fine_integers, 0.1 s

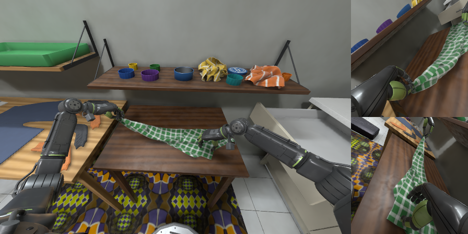R 511 -84 802, 0 0 -100, 29 96 0, 47, tips 15 16 124, 21 78 125, 4 77 126, -13 78 121, -28 80 109. L 547 425 899, 23 -12 -97, -85 47 -26, 0, tips 21 -55 120, 20 -69 125, 4 -43 122, -13 -54 121, -28 -56 109. Base. Head 10 40. Camera 107 16 1341, 75 13 -65, 17 -98 0
51082,-8414,80153,-4587,-31073,73,4655,1461,1578,12423,2112,7752,12544,367,7714,12553,-1289,7791,12130,-2760,7965,10928,54697,42473,89928,-15183,25701,-3383,0,2071,-5509,12013,2044,-6949,12503,401,-4296,12171,-1274,-5427,12124,-2751,-5615,10916,0,0,0,1757,6991

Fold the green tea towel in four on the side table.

51072,-8468,78844,-4600,-31075,79,4670,1413,1542,12406,2108,7737,12539,357,7721,12538,-1286,7769,12172,-2753,7986,10925,54683,42469,89943,-15182,25701,-3374,0,1878,-7328,10905,2020,-5353,12061,460,-4131,12009,-1275,-5422,12126,-2748,-5611,10918,3,-9,-1,1776,6991
